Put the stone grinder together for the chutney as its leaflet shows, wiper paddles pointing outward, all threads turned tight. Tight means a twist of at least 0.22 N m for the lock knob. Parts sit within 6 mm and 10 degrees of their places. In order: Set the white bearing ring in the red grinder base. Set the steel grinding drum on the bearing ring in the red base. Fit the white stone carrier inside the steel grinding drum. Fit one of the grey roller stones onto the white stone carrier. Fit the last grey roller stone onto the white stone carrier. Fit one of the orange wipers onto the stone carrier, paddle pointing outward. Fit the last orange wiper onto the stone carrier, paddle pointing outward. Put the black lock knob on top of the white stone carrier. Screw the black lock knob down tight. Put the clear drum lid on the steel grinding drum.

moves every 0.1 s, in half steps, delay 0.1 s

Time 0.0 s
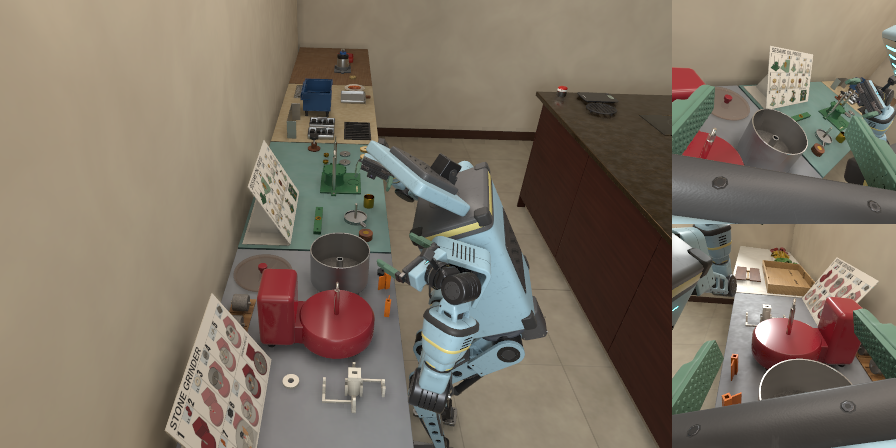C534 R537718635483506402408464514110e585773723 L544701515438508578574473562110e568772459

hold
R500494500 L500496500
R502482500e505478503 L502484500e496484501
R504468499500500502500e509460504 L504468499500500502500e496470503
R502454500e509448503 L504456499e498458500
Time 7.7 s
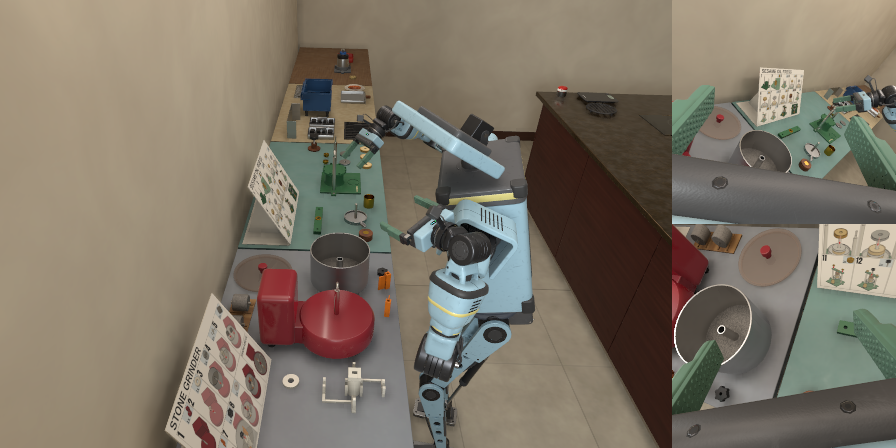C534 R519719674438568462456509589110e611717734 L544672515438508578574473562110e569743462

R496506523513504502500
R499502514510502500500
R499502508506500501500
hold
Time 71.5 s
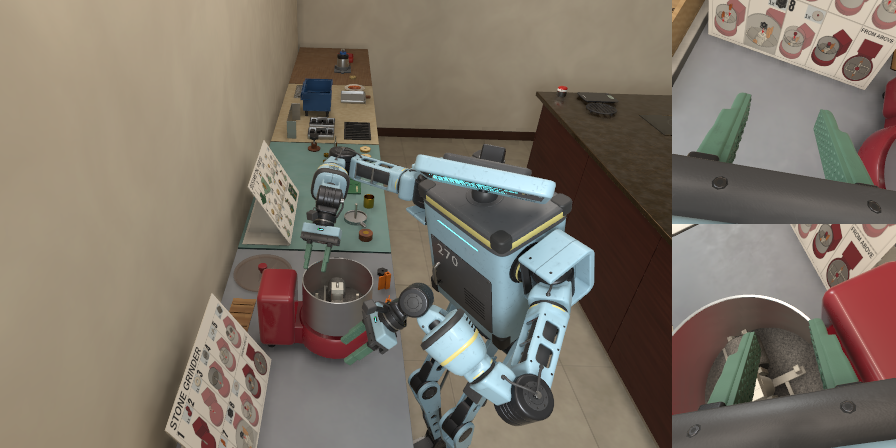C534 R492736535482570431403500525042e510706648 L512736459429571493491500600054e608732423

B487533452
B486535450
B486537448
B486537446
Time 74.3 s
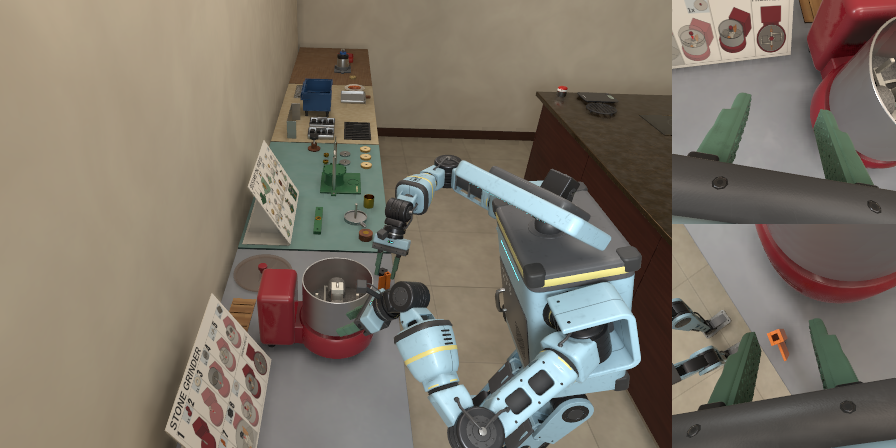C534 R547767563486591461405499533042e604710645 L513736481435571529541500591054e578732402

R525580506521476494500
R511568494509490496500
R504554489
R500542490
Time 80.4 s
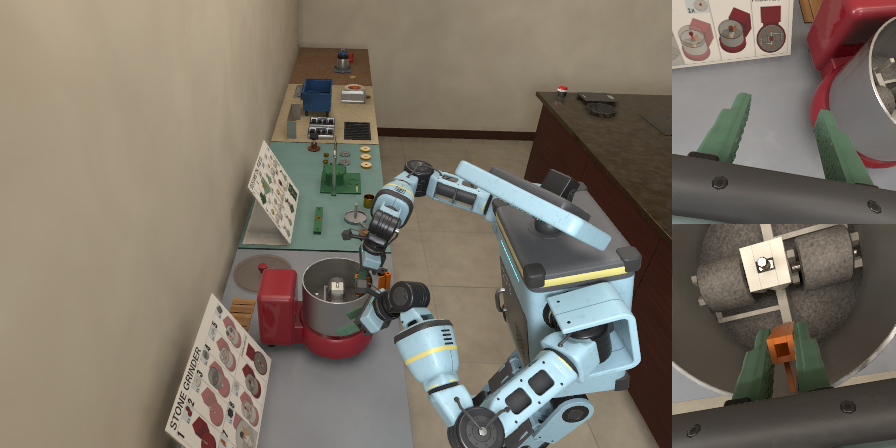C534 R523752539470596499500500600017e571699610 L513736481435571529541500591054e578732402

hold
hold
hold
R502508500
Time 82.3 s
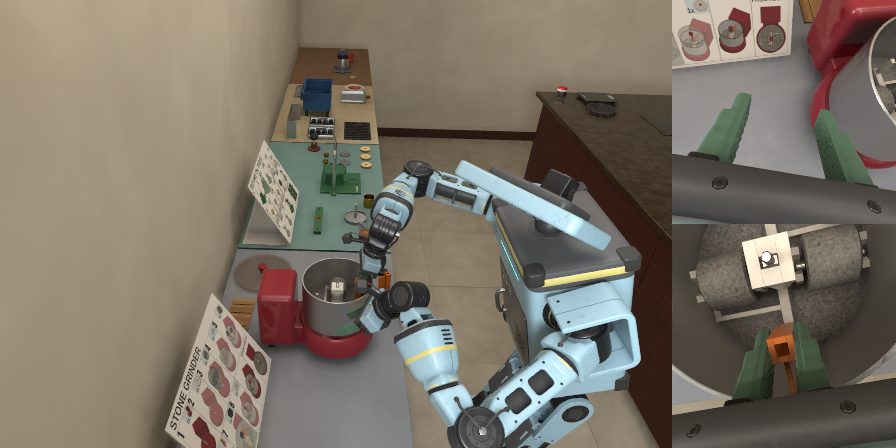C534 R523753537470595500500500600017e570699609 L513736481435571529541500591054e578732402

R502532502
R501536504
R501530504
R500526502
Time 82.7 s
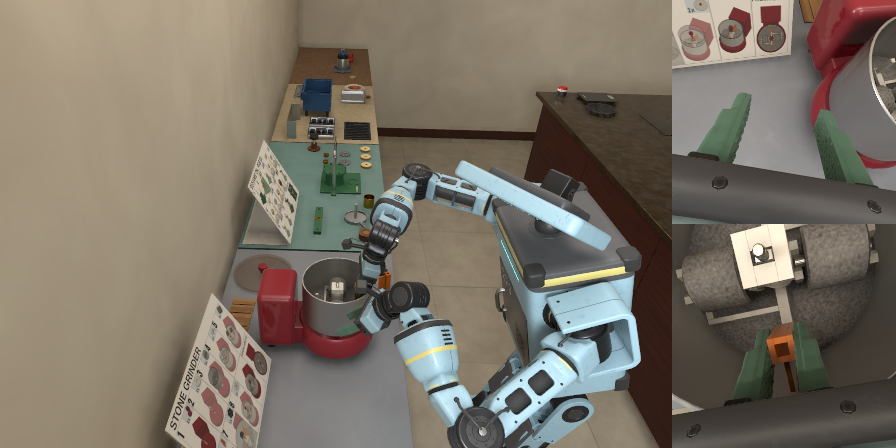C534 R523759538470596499500500600017e570702609 L513736481435571529541500591054e578732402

R502522500
R500512500
hold
R502504500
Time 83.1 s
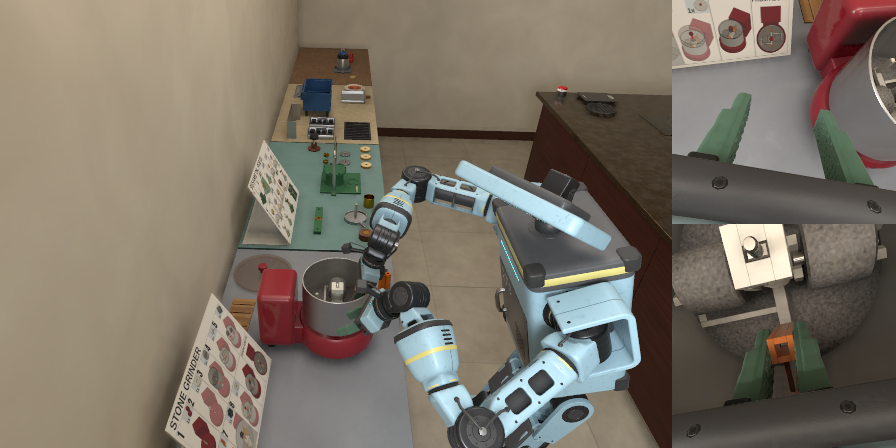C534 R523762538470595499500501600017e570704609 L513736481435571529541500591054e578732402

hold
R502504502500500498513
hold
R500500500
hold
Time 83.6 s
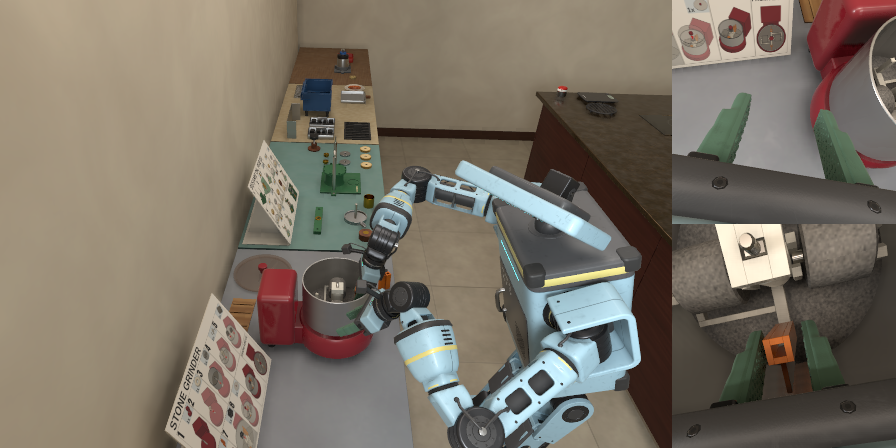C534 R523763538471596499500501600030e570704609 L513736481435571529541500591054e578732402

R500496500
R506478501
R514454499
R520432500
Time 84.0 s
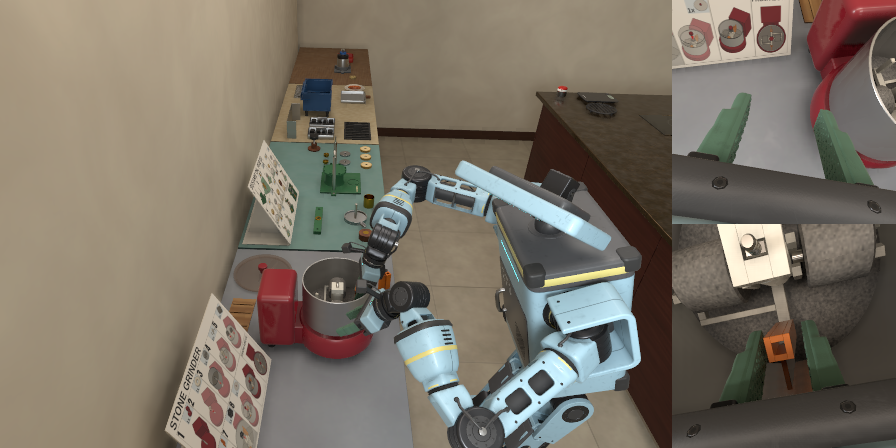C534 R524761538471596499500501600030e571703610 L513736481435571529541500591054e578732402

R525424504
R530428517500498502500e518458521
R535440536500494502500
R542464564500490502500
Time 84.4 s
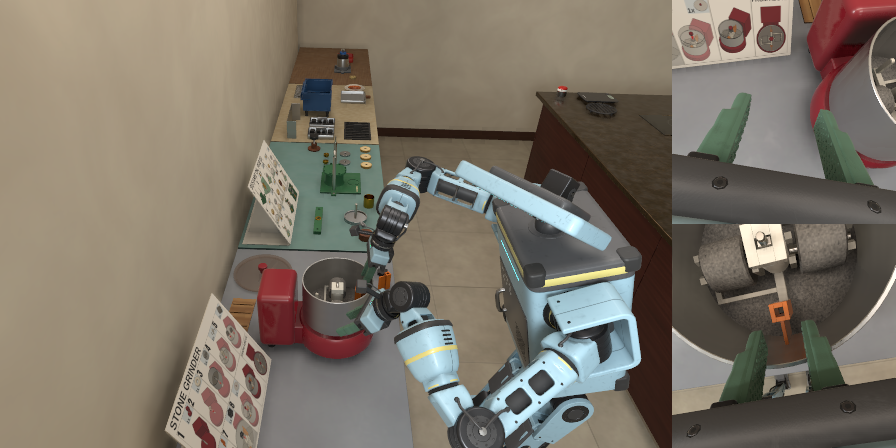C534 R529745539470595499499501600030e573695613 L513736480435571529541500591054e578732402

R546490585501488504500
R548500595499486506500
R548502597499484504500
R548508595501484504500
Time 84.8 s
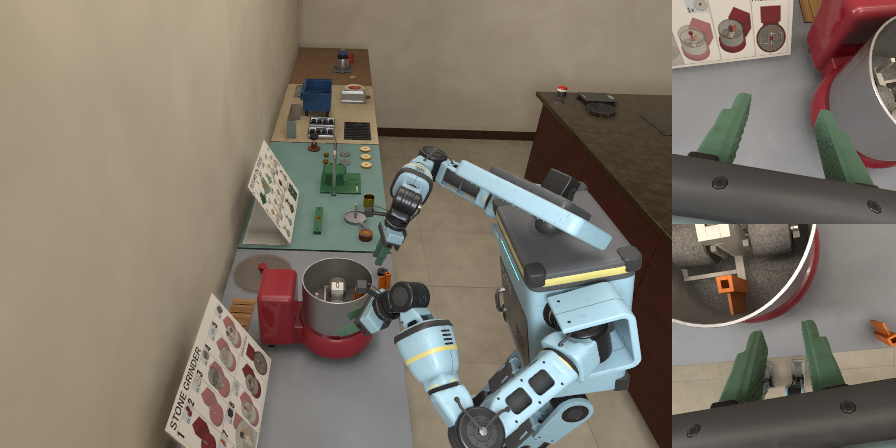C534 R539741557467594496490501599030e586695631 L513736481435571529541500591054e578732402

R547514593501484506500
R545528589499484506500
R544542586499484506505
R538560576501484504500
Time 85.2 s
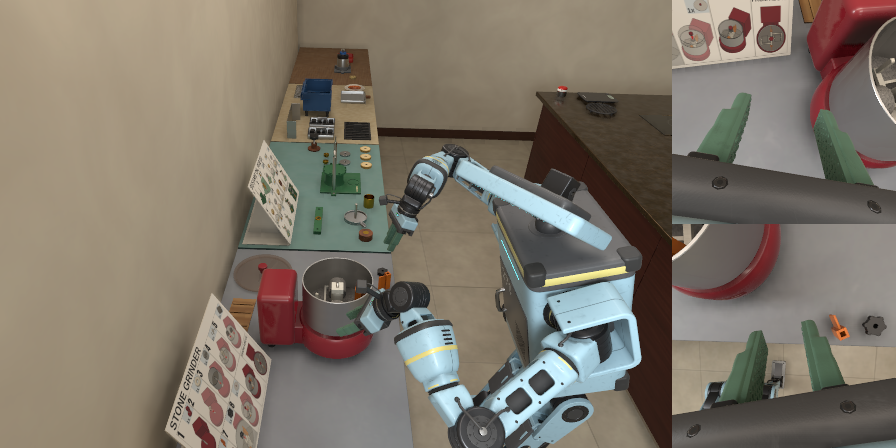C534 R549744577464593491477501597030e610701648 L513736481435571529541500591054e578732402

R532574565499484504503
R526586552499486506500
R522592545499486506503
R519592535499486504500
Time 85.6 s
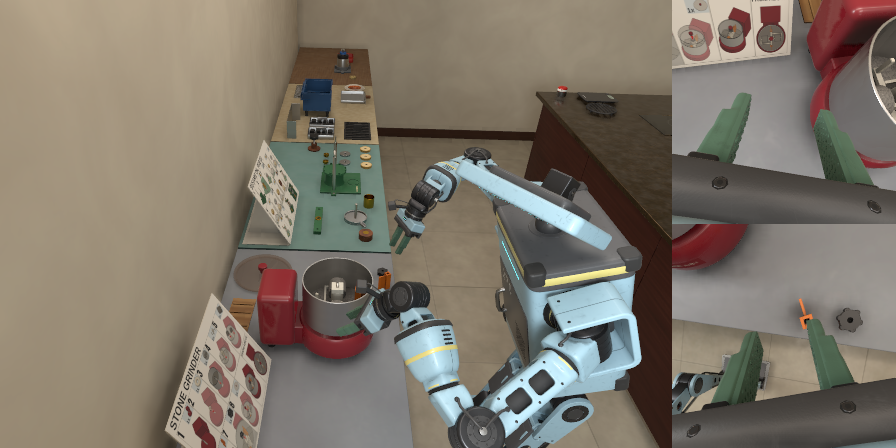C534 R557760592462591486466500594038e633707655 L513736481435571529541500591054e578732402

R511586528499488504500
R499576516
R491564504500498500500
R485552497500498500500
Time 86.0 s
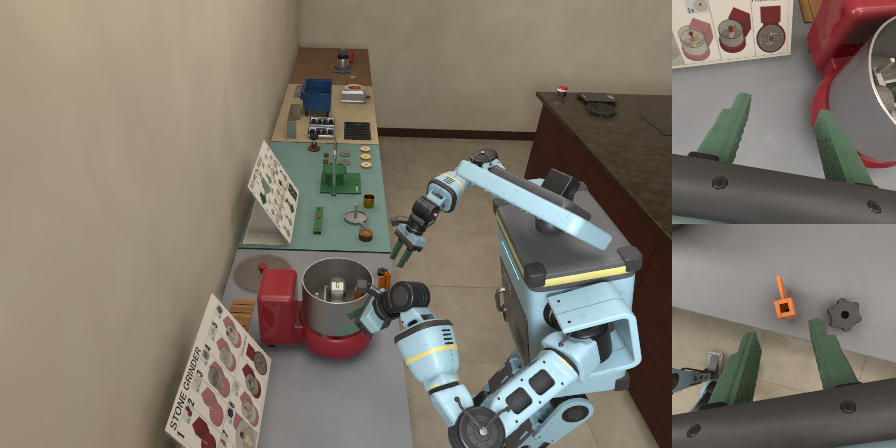C534 R559779598461590481458500591041e639710656 L513736481435571529541500591054e578732402

R485540495
R491522496
hold
hold
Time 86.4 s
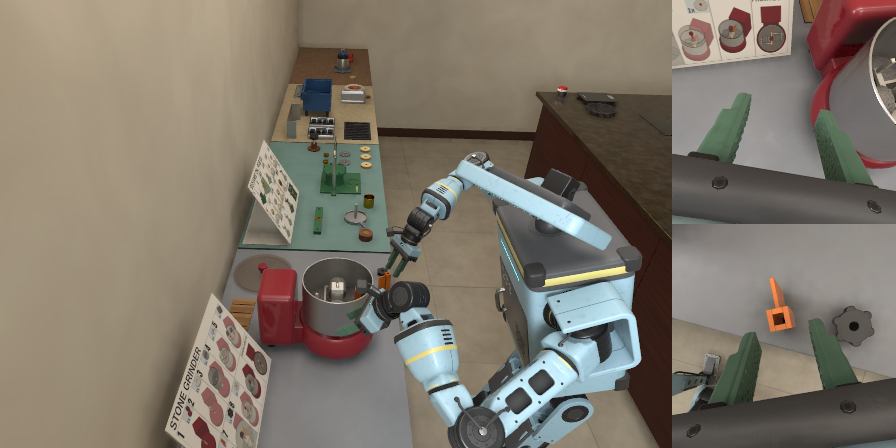C534 R556788597461590481457500590041e634712655 L513736481435571529541500591054e578732402

R489508494
R477520488500502502500e464502494
R477526488e462502493
R482522493e475508494
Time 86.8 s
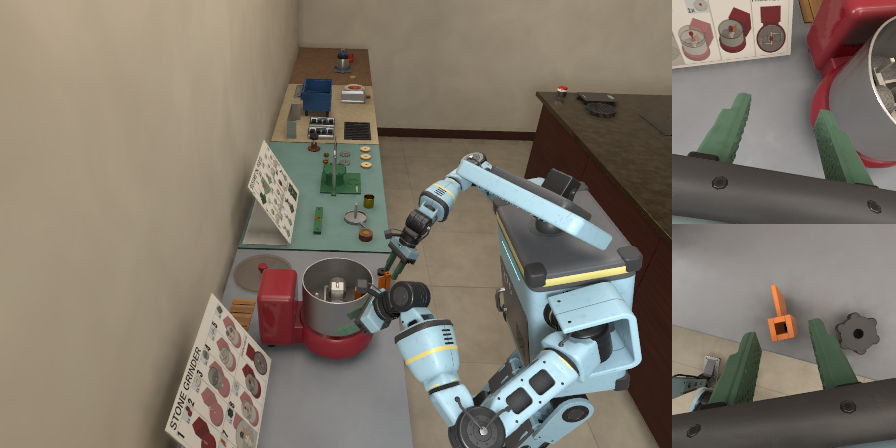C534 R554791596460590481457500590041e630712655 L513736481435571529541500591054e578732402

R493516497
hold
hold
R502500500500500500460
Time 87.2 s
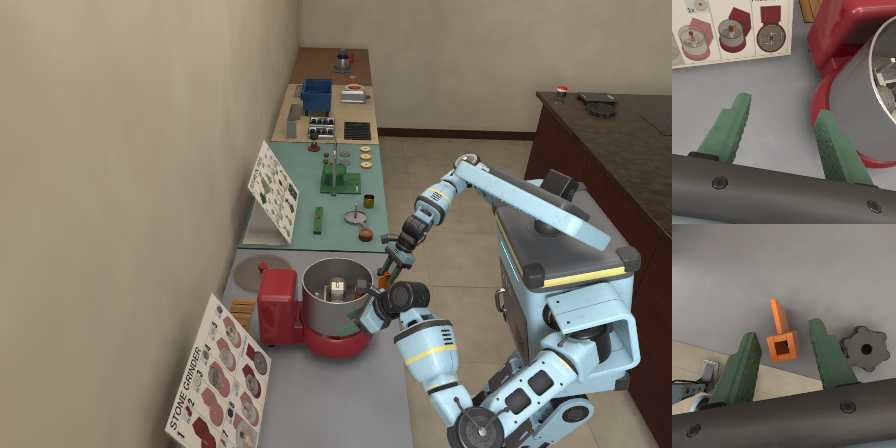C534 R552794595460590482457500591041e626714654 L513736481435571529541500591054e578732402

hold
R500500500
hold
hold
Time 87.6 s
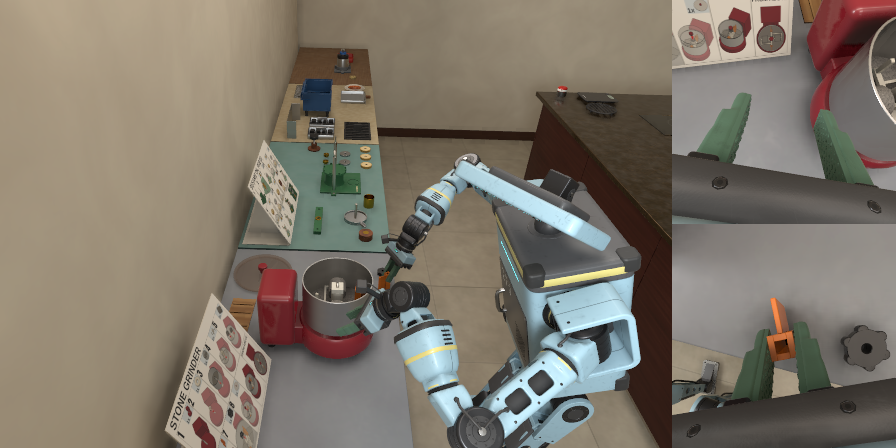C534 R552794595460590482458500591017e626714654 L513736481435571529541500591054e578732402

hold
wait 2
R500478500
R498454500
R491438496500502498500
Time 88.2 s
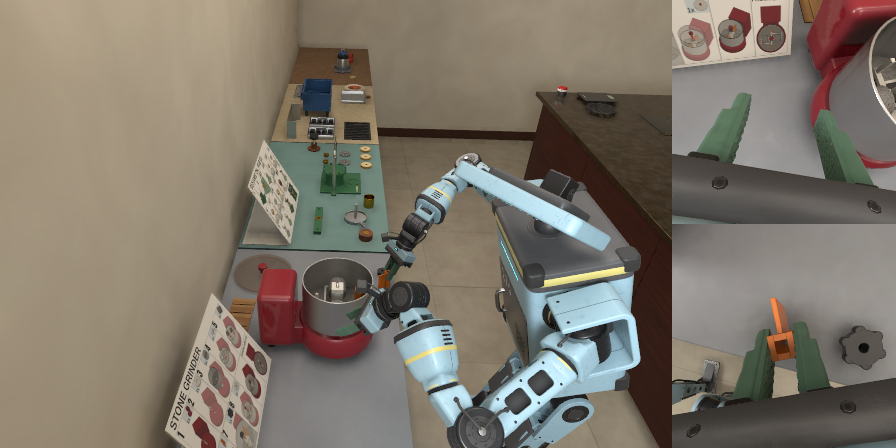C534 R552790595460590482458500591017e627713654 L513736481435571529541500591054e578732402

R484432489500506498500
R470424481500508500500
R459416477500512500500
R454414472500514500500
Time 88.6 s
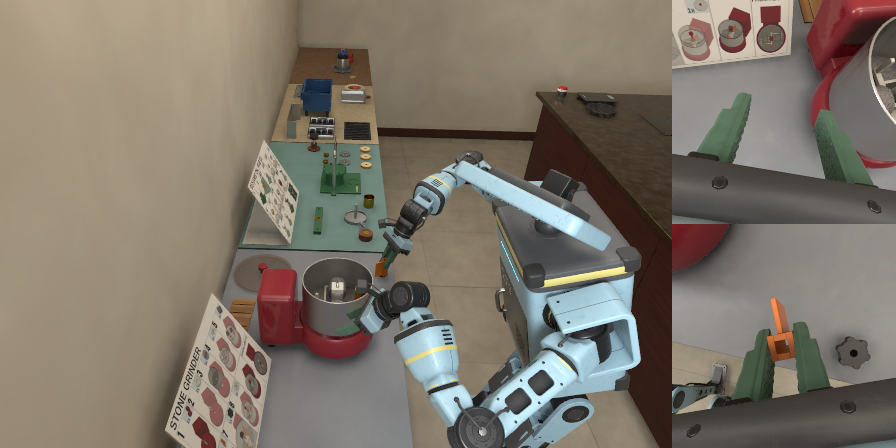C534 R547774592459590483462500593017e626710654 L513736481435571529541500591054e578732402

R454414470500512500500e444474482
R454414470500512500500
R452416468500514500500
R450420462500514498500
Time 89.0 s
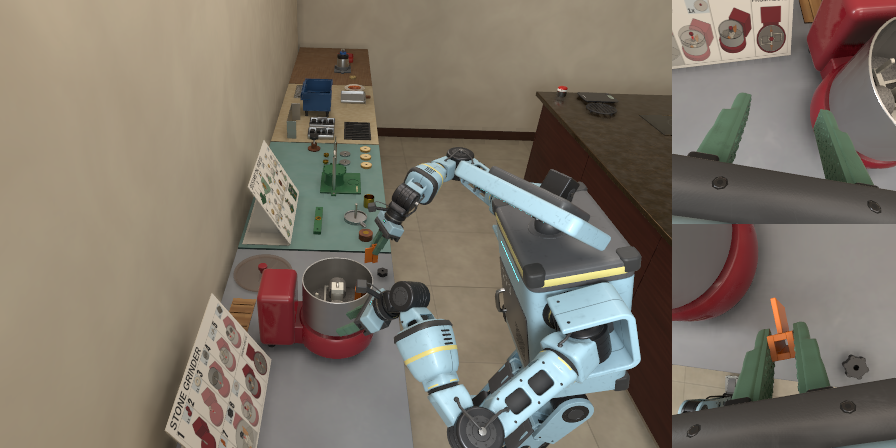C534 R537755585458590488472500596017e614705650 L513736481435571529541500591054e578732402

R450420460500512500500
R449422456500512500500
R449426452500514500500e434458449
R445436445500514500500e435456443
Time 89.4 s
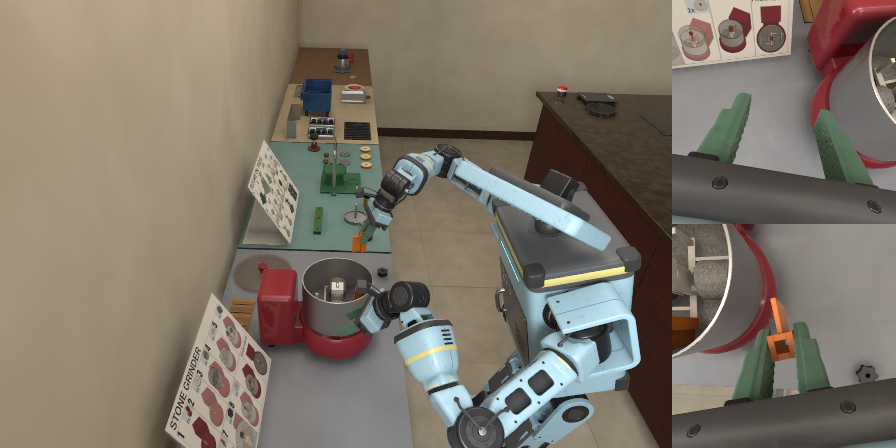C534 R525737576457590492482500598017e599699642 L513736481435571529541500591054e578732402

R444448437500516500500
R444472429500516500500
R445490423500514500500
R452510423500512500500
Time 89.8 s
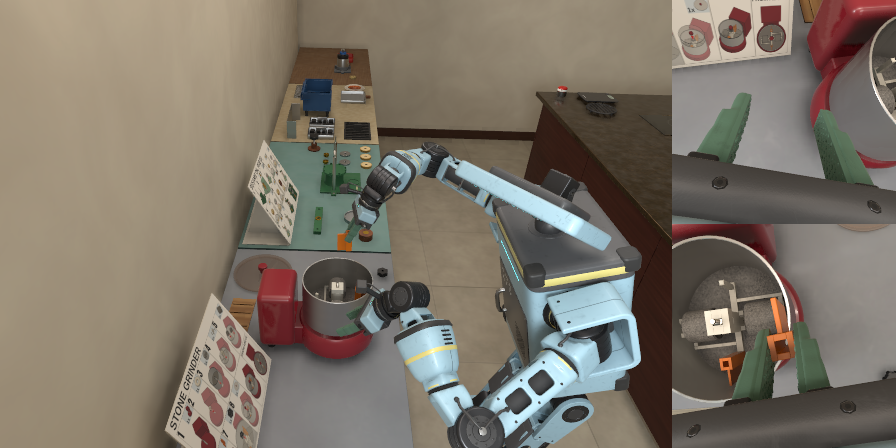C534 R513728561457590497494500600017e584691627 L513736481435571529541500591054e578732402

R459520430500510502500
R470520448498508502500
R481516465
R491508483500502500500
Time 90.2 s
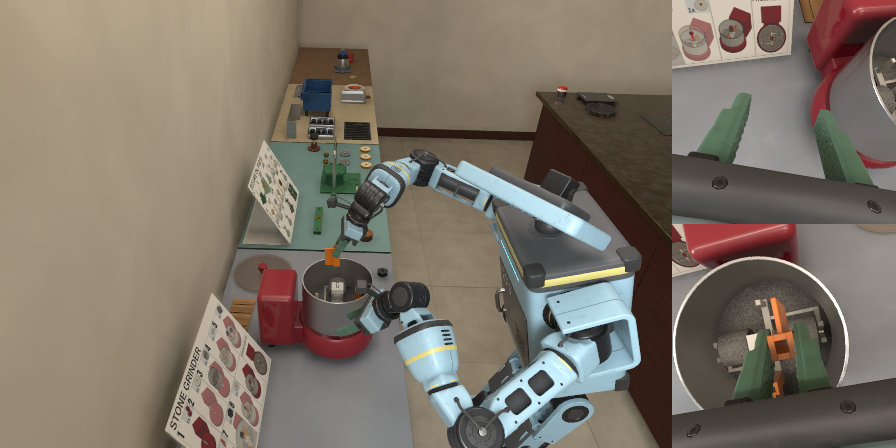C534 R505732548457590500501500600017e574691612 L513736480435571529541500591054e578732402

R497502494
hold
hold
R480502489
R459504477
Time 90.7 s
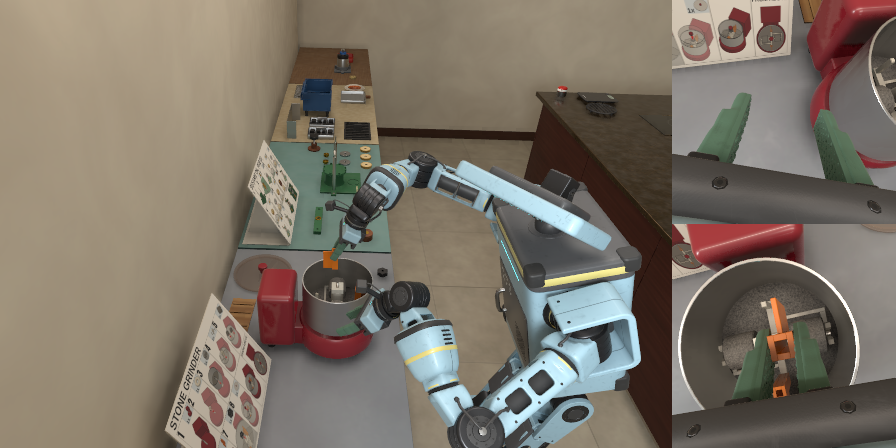C534 R504732546457590501502500600017e572691610 L513736481435571529541500591054e578732402

R443510466500498502500
R438520462
R461544475498500502500e483518462
R484562491
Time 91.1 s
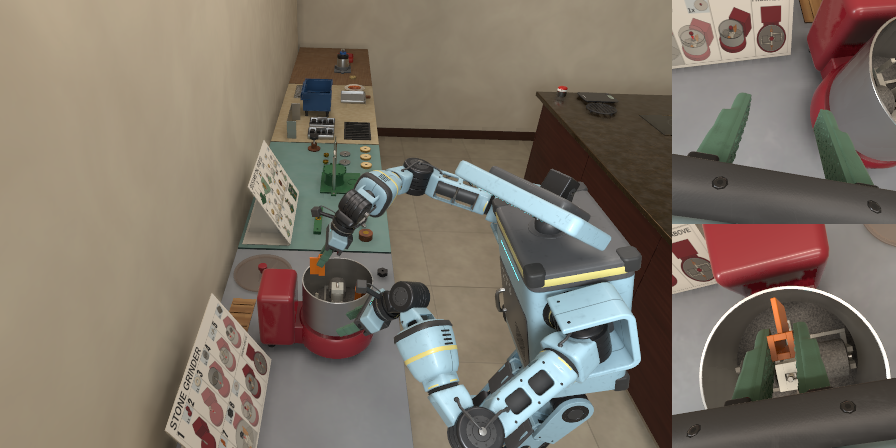C534 R493735540457590500501500600017e567693598 L513736480435571529541500591054e578732402

R498560500
R500546502500500500500
R500534500
R500526498
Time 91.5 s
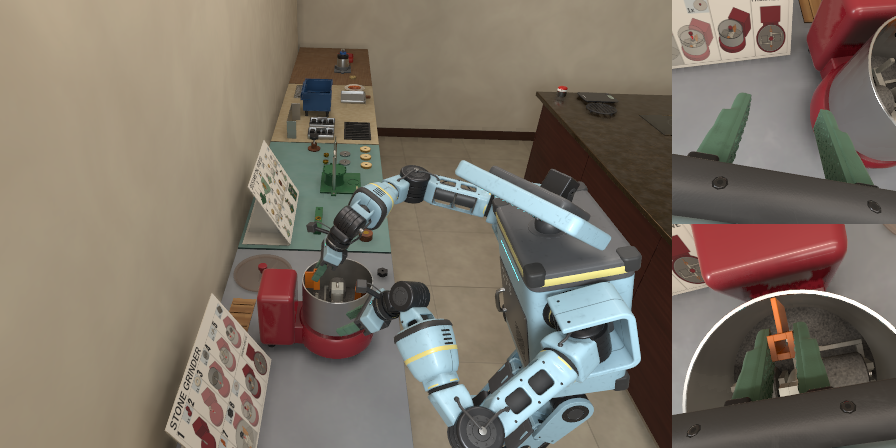C534 R491747539456590500501501600017e566698598 L513736481435571529541500591054e578732402

R502522500
R502520502
R500512502
hold
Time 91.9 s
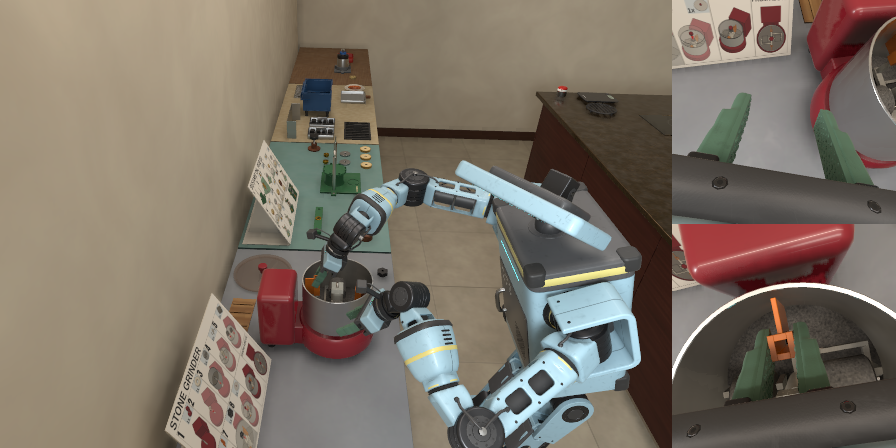C534 R491752538456590500501500600017e566701598 L513736481435571529541500591054e578732402

R500500500
hold
R500504500
R500516500
R500530500
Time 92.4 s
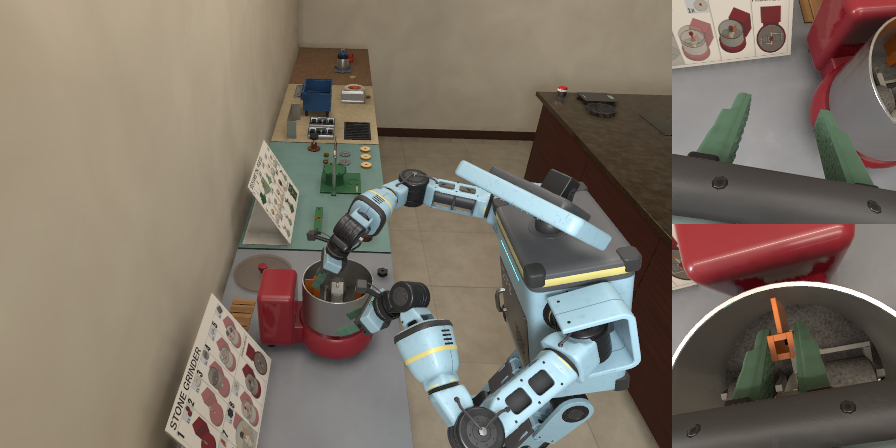C534 R491753538456590500501501600017e566701598 L513736481435571529541500591054e578732402

R500534500
R500530500
R500526500
R500522500
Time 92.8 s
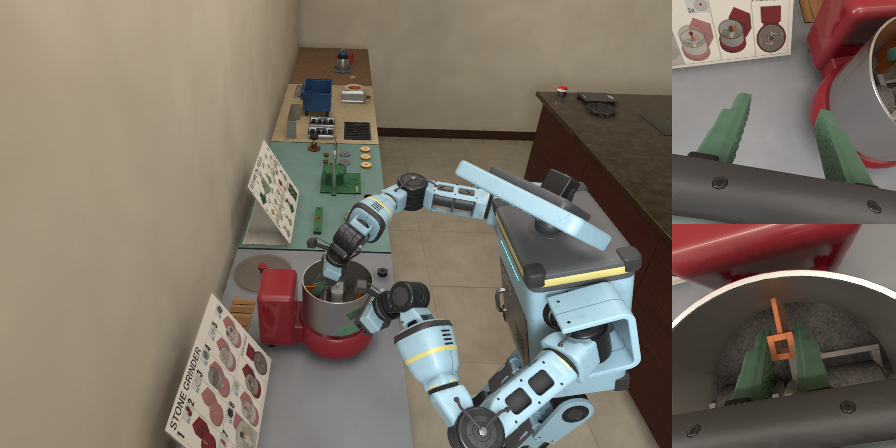C534 R491760538456590500501501600017e566705598 L513736481435571529541500591054e578732402

R500512500
hold
hold
hold
R498500500
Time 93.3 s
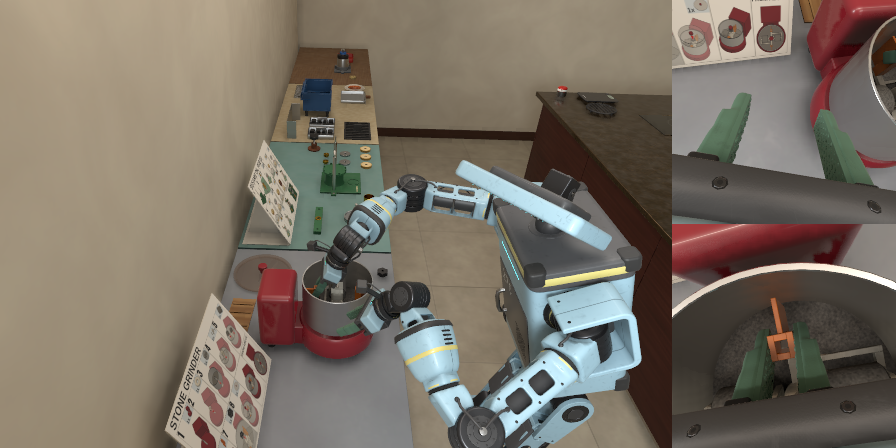C534 R491762538456590500501501600017e566706597 L513736481435571529541500591054e578732402

hold
hold
hold
R500502500500500500513
hold
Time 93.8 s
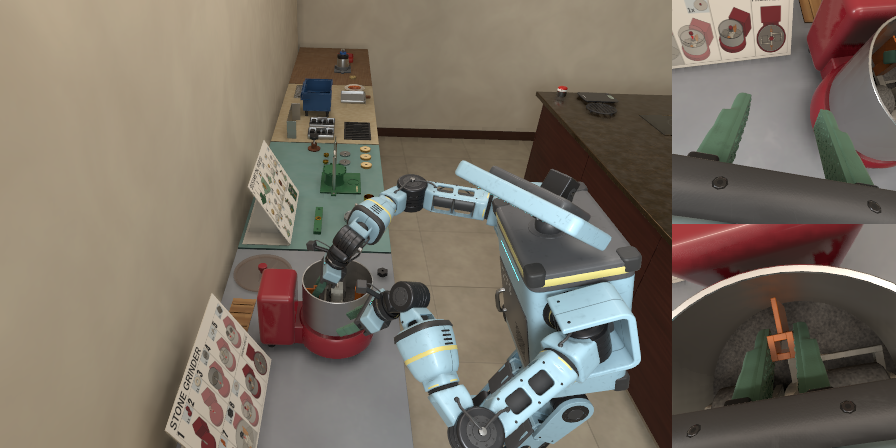C534 R491762538456590500501500600017e566706597 L513736481435571529541500591054e578732402

hold
hold
R500498500
R508484501
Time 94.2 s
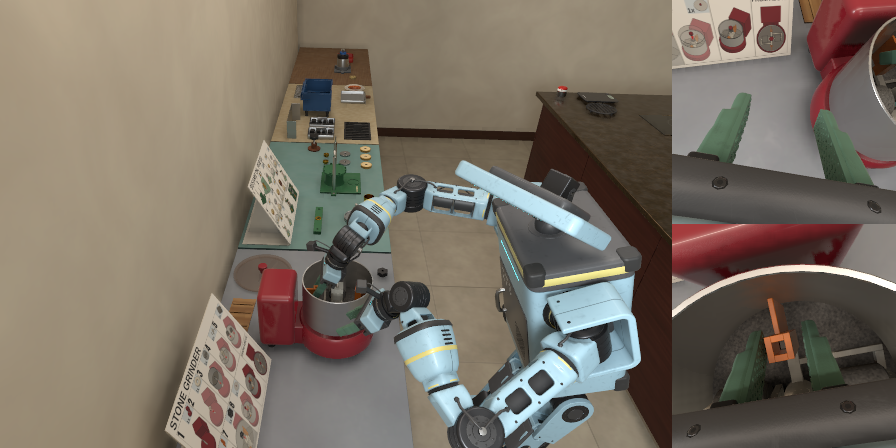C534 R491762538456590500501500600030e566706597 L513736481435571529541500591054e578732402

R518464501
R529444501
R537432501
R541428511500496498500
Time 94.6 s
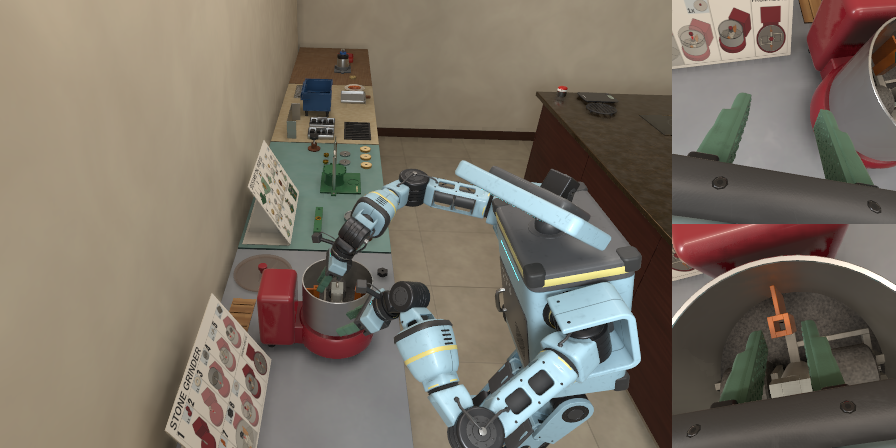C534 R496753538456590500501500600030e567702600 L513736481435571529541500591054e578732402

R542436527501488496500
R544454553501476494500
R545474579502466489500
R547490593502462489500
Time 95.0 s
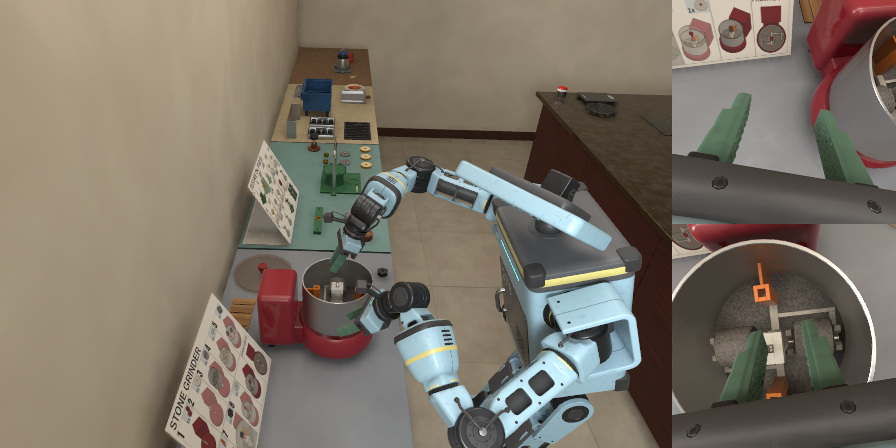C534 R506740547459591495488500599030e572696611 L513736480435571529541500591054e578732402

R550498595502460489506e560504585
R552510594506458489500e563506576
R553516592508456488511
R557526589508456488500
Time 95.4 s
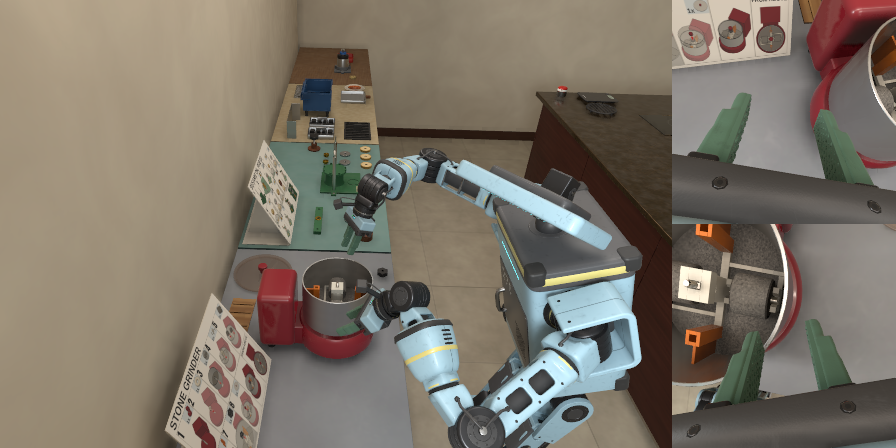C534 R517741568470595487458499591042e585697629 L513736481435570529541500591054e578732402

R557532589508456488509
R557536589510456490500
R556540585510456490508
R557548581510456490500
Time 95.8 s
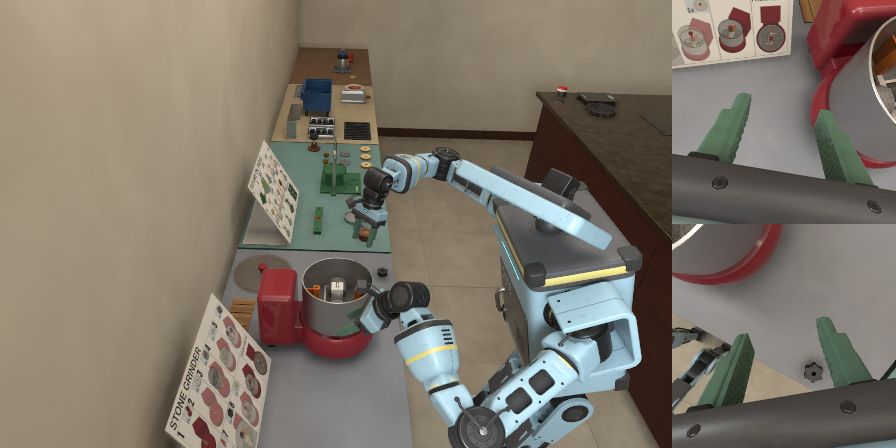C534 R529748588483597485430498571060e599701642 L513736481435571529541500591054e578732402

R556558575510454490500
R553568568513454492500
R548576560513458496500
R543586549511460496500
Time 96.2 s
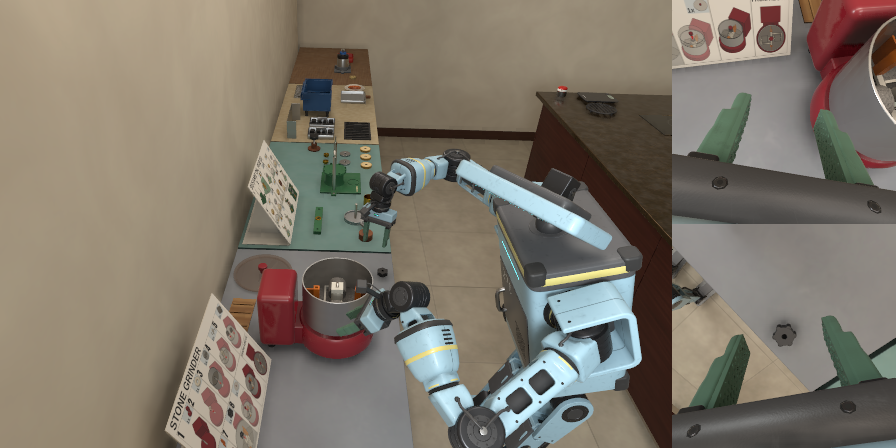C534 R541762604494599490410499543062e610706649 L513736481435571529541500591054e578732402

R540592540511460496500e524514510
R532592531514460497500
R527586526512462498500
R519576517508476499500
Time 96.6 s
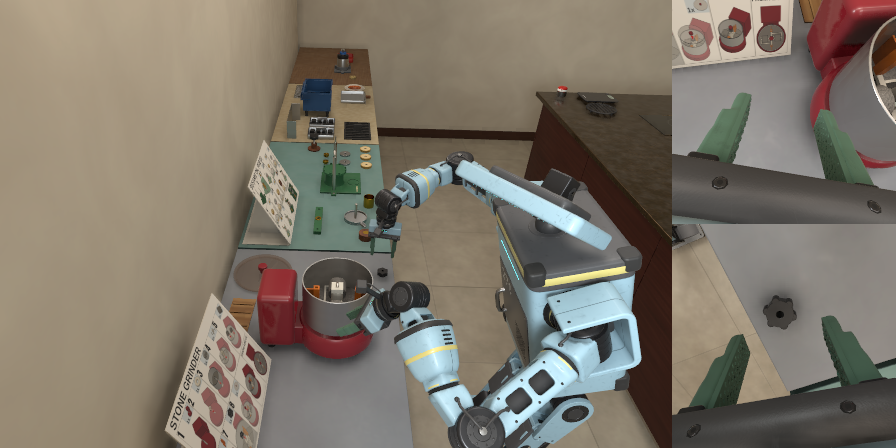C534 R550782612499600498401499513062e616710651 L513736481435571529541500591054e578732402

R510566508
R505556503500498500500
R502546502
R500528500
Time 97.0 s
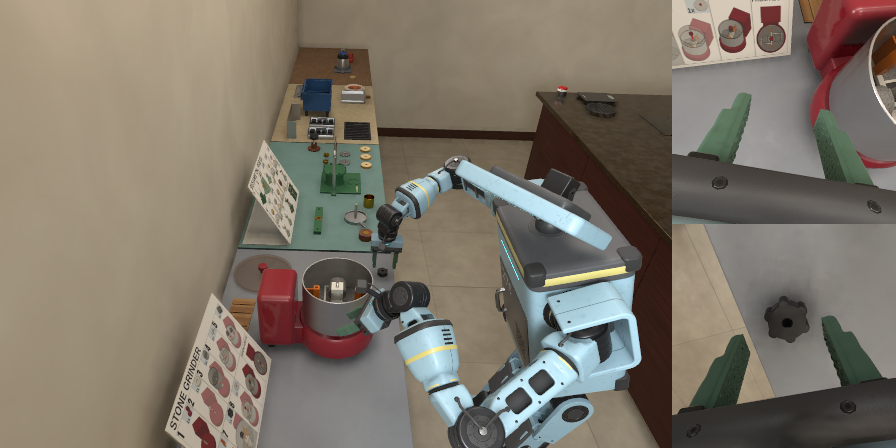C534 R552796614500600500400500505062e616714651 L513736481435571529541500591054e578732402

hold
hold
R497508496500506500500
R493514495502510500500
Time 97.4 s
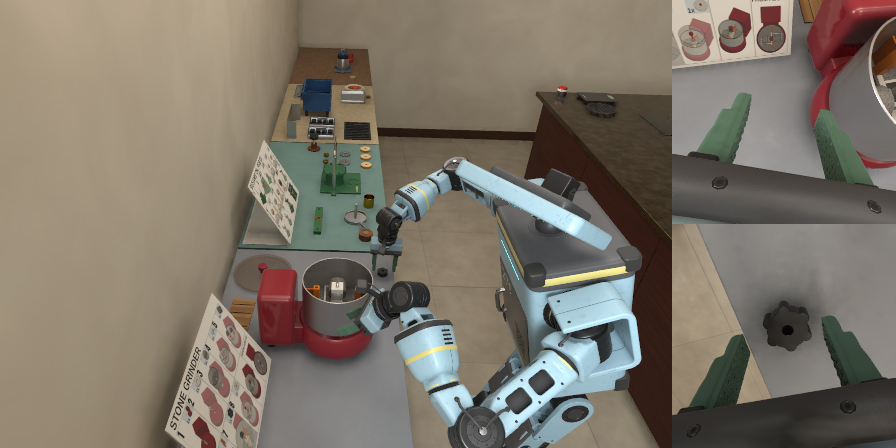C534 R552798614500600500400500506062e615715650 L513736481435571529541500591054e578732402

R493518495
R498516498500502500500
hold
hold
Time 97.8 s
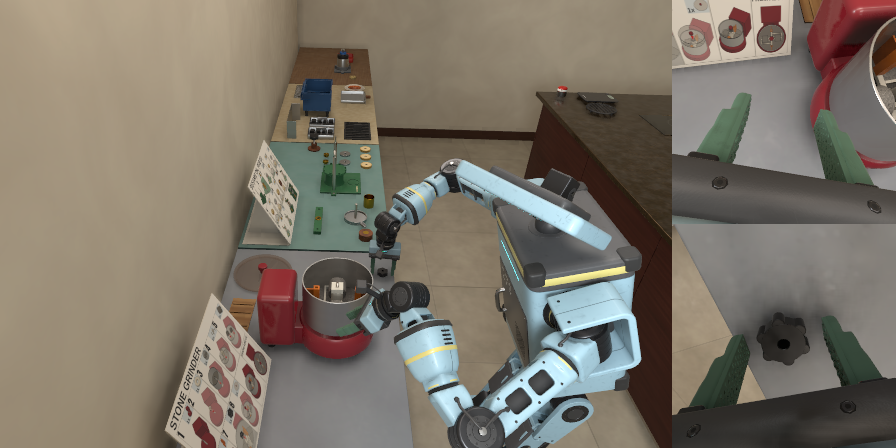C534 R551802613500600500400500510062e613716649 L513736481435571529541500591054e578732402

R500500500500500500460
R500500500500500500460
R500500500500500500461
hold
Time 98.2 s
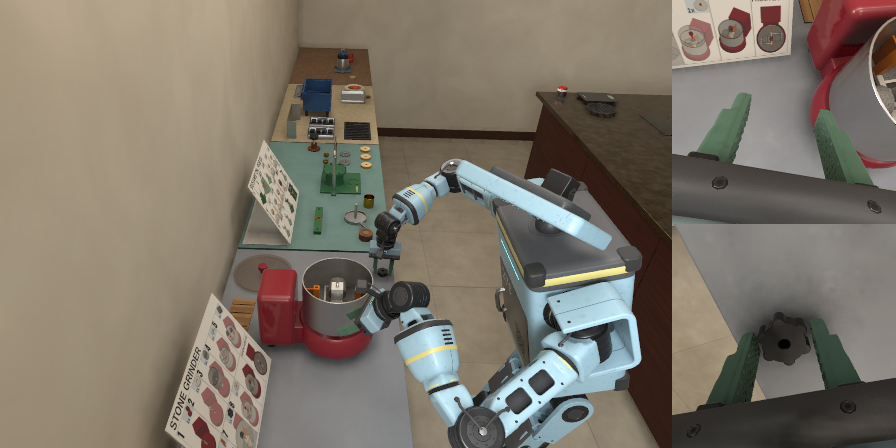C534 R551802613500600500400500510037e613716649 L513736481435571529541500591054e578732402

hold
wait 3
R500476498
R498452498500498500500
R493436493500488500500
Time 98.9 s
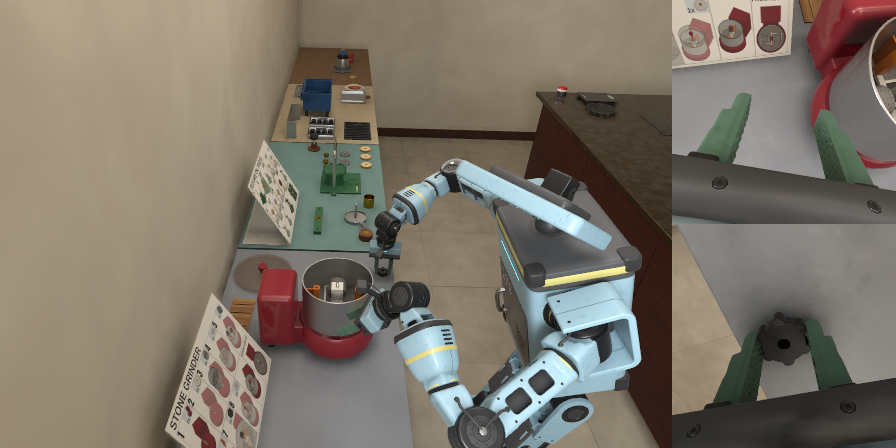C534 R551800613500600500400500510036e613716649 L513736481435571529541500591054e578732402

R485430484500476500500e489474498
R473420472500462500500e476474492
R463412464500448500500e465478486
R461410462500444500500e460476481
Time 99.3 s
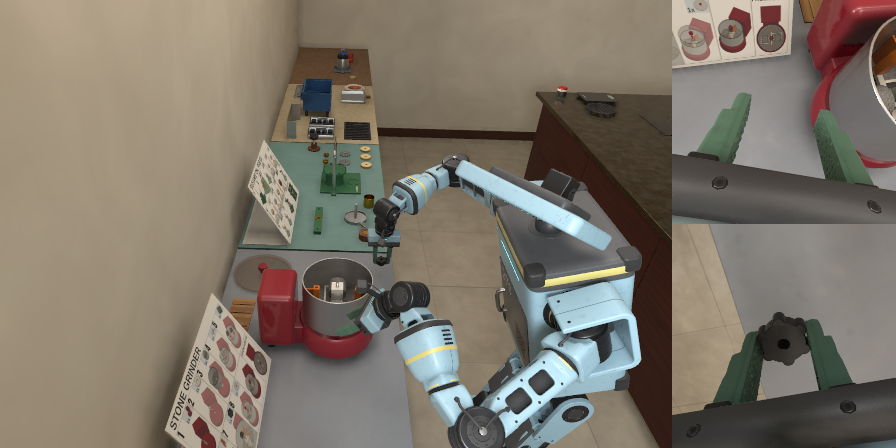C534 R547784610499600500400499492036e612711649 L513736481435571529541500591054e578732402

R460412460500444500500
R460412457500442500500
R459418453502442500500
R458418449502444500500
